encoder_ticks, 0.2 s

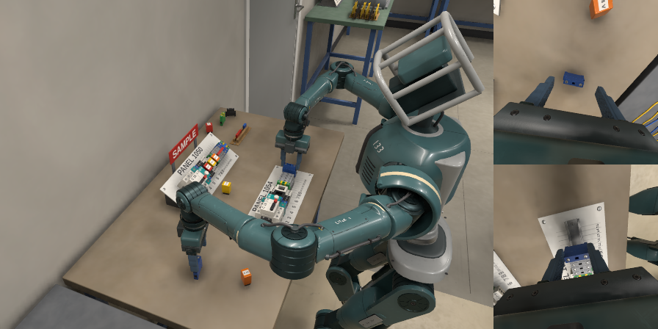R joints 95 38 -97 115 -88 85 -13, 393 -120 78, 0 0 -100, -100 0 0, 43. L joints 106 56 -115 84 -80 81 -141, 507 370 84, -1 0 -100, -23 97 0, 78. Torso joints 398. Base. Camera 137 962 915, 29 -74 -61, -93 -37 1
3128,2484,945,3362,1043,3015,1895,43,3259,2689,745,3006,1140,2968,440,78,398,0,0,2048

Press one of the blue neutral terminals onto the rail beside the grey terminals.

3125,2481,944,3361,1040,3014,1901,32,3254,2687,744,3004,1139,2963,437,78,398,0,0,2048
